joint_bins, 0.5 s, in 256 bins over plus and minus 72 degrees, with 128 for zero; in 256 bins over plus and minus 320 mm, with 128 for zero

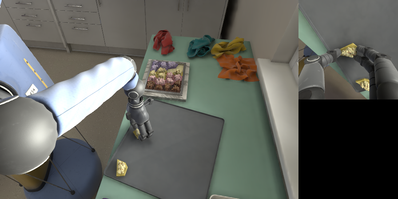R joints 132 38 -129 127 -63 19 -130, 611 -200 38, 0 0 -100, 55 -84 0, 41, tips 0 -33 177, 15 33 179, -15 28 178. Torso joints 466. Base. Camera 634 -766 835, 3 69 -73, 100 -8 -3

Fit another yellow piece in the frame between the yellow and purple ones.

128 129 137 125 119 135 131 44 128 129 128 128 127 128 128 127 128 128 128 128 128
